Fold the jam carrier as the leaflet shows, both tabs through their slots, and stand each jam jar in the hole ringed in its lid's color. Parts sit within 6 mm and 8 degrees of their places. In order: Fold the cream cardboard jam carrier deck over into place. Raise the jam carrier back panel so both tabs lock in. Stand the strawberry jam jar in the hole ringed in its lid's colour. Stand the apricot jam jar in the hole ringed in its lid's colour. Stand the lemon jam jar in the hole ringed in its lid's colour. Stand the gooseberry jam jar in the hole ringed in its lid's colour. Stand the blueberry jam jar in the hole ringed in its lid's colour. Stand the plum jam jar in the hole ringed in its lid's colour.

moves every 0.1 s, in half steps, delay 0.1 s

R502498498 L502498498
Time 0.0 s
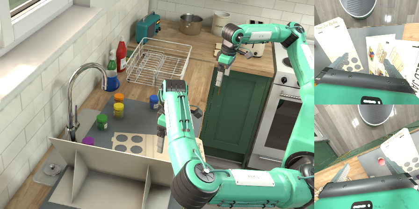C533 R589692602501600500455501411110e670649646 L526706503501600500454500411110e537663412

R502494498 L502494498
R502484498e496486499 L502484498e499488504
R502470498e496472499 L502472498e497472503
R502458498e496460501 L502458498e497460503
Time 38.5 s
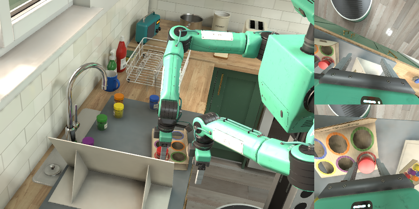C533 R528749537500600500501500400057e538656623 L555728490500600500501500400090e608646418

R498456508500502500500
R486448534500506500500
R471456565500512500503
R456472591500518500500e507480573
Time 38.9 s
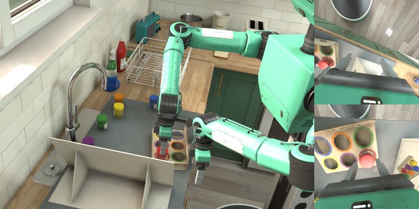C533 R527742539500600500499500400057e539652626 L555728490500600500501500400090e608646418

R451488602500520500500e511490582
R446494605500520500500e514494579
R449496602500520500504e516500575
R449496602500520500500e519498572
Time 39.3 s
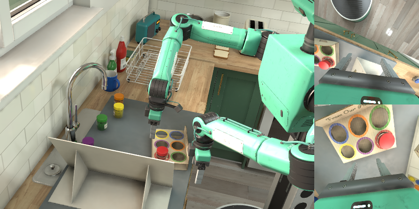C533 R516738559500600500485500401060e541649644 L555728490500600500501500400090e608646418

R449496604500520500500
R449494604500520500500
R449494602500520500504
R449496602500522500500
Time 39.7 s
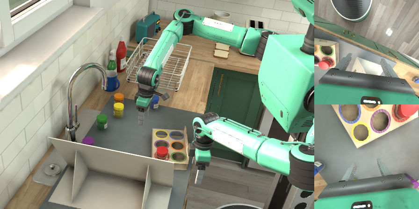C533 R505738581500600500471500404064e546649659 L555728490500600500501500400090e608646418

R449496602500522500500
R449494602500520500500e520500539
R449494604500520500504
R450494600502520500500
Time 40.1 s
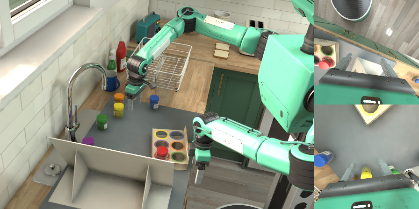C533 R493737603500600499456500410068e551650670 L555728490500600500501500400090e608646418

R449496602502520500500
R450494600500520502500
R453494596500520502503
R463496578500516500500e502506502
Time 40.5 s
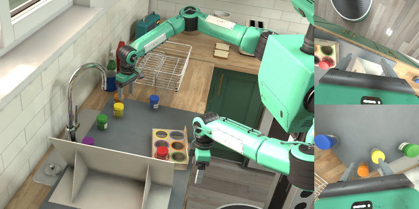C533 R482736624500600500443500418072e555651677 L555728490500600500501500400090e608646418

R473496558502512500500e497502495
R486496528
hold
R502496498
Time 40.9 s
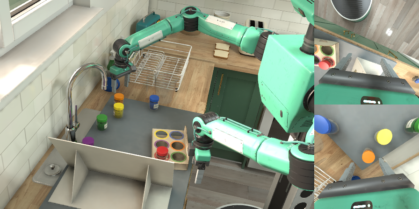C533 R475736637500600500436500423075e555652678 L555728491500600500501500400090e608647418

hold
hold
hold
R503498497
hold
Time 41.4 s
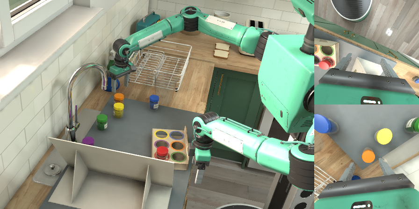C533 R475736637500600500436500423075e555652678 L555728491500600500501500400090e608646418

R505498497
hold
hold
R502498500
R500506498
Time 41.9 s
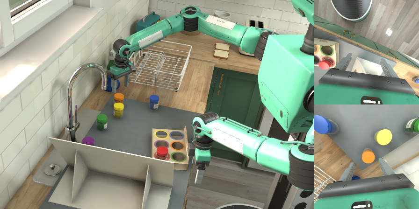C533 R476736636500600500436500423075e555652678 L555728491500600500501500400090e608646418

R499522494
R500536492
R500544492
R501546494
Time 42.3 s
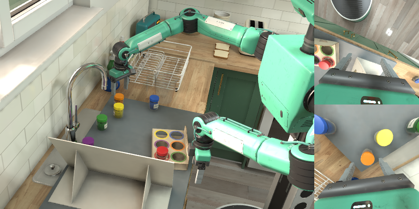C533 R475740636500600500436500423075e554654677 L555728491500600500501500400090e608646418

R502540498
R504526501
R504510501
hold
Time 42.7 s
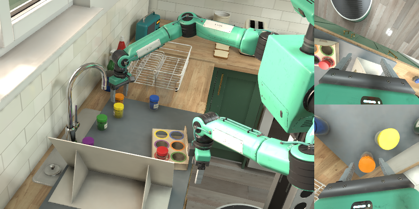C533 R475749635500600500436500423075e553658675 L555728491500600500501500400090e608646418

hold
R502498500500500500461
hold
hold
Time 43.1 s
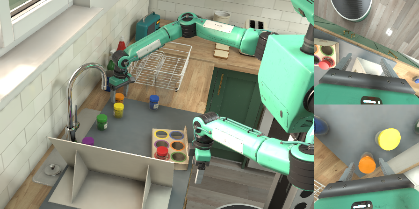C533 R475750635500600500436500423072e553658675 L555728491500600500501500400090e608646418

R502496498
hold
hold
R502484498
R504462499
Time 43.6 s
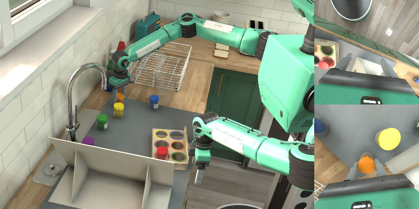C533 R475750635500600500436500423047e553658675 L555728491500600500501500400090e608646418

R524450493500496500500
R560450480500490500500
R589460468500484500500e530466541
R603472461500482500500
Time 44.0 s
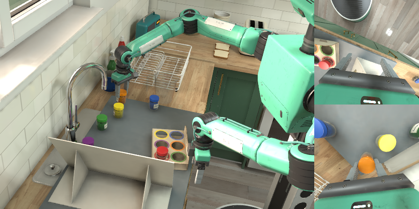C533 R480742633500600500439500421047e556654679 L555728491500600500501500400090e608646418

R603480451500480500500
R599484442500480498500
R594484434500480498500
R589484427498478498500
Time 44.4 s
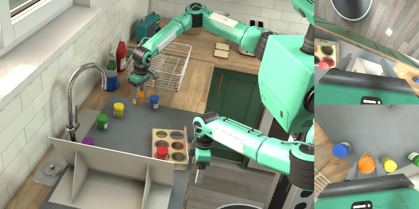C533 R501737623499600500451500413047e562649687 L555728491500600500501500400090e608647418

R587482421498478500500e487486483
R582482415500480500500
R576482414500480500500
R574482414500480498500
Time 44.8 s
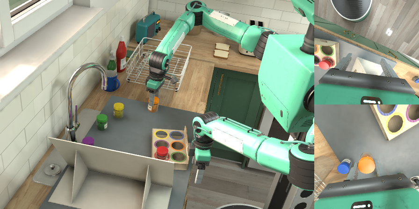C533 R519734607499600500464500407047e561646685 L555728491500600500501500400090e608646418

R571482411500480500500
R567482408500480500500e459486434
R560482403500480500500e456484421
R551480398500480500500e456488413
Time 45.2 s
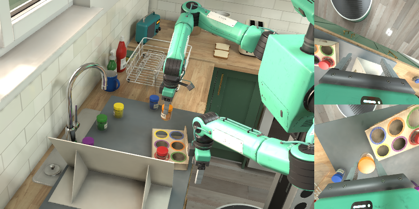C533 R533731588499600500479500402047e554644674 L555728491500600500501500400090e608646418

R541484394500480500500e457496407
R532484392498480500500e461494397
R523498403498482500500e468502403
R519520424500486500500e475518417
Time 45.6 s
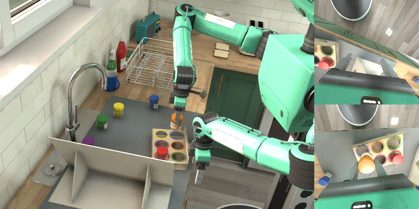C533 R542727566500600500493500400047e545642655 L555728490500600500501500400090e608646418

R513540452500492500500e483526445
R506546481
R502536498
R501516504
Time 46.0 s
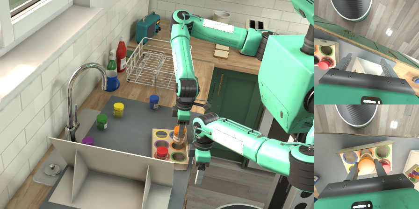C533 R545735554500600500500500400047e541646642 L555728490500600500501500400090e608647418

hold
R502498502
hold
hold
hold
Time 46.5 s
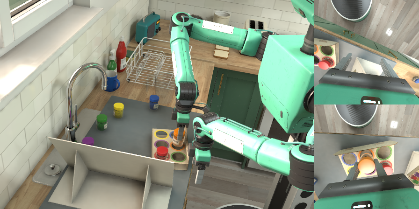C533 R544737554500600500500500400047e541648642 L555728490500600500501500400090e608647418

R501496504
hold
hold
hold
